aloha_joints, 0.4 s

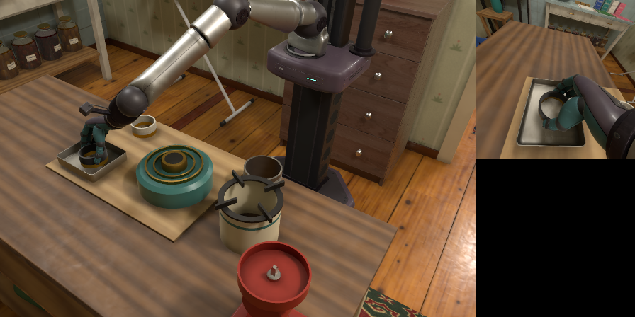R joints 10 73 -5 46 135 -50 -53, 746 -272 44, 39 -10 -91, -24 -97 0, 63, tips 15 5 125, 21 82 126, 4 84 125, -12 79 122, -28 80 109. Torso joints 621. Camera 1244 607 771, -63 -46 -63, -60 80 2
[0.181, 1.278, -0.094, 0.794, 2.355, -0.880, -0.925, 0.65, 0.015, 0.005, 0.125, 0.021, 0.082, 0.126, 0.004, 0.084, 0.125, -0.012, 0.079, 0.122, -0.028, 0.080, 0.109, 0.621]

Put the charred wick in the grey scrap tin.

[0.182, 1.276, -0.093, 0.794, 2.355, -0.883, -0.927, 0.71, 0.015, 0.002, 0.125, 0.021, 0.085, 0.126, 0.004, 0.087, 0.125, -0.012, 0.082, 0.121, -0.028, 0.084, 0.109, 0.621]
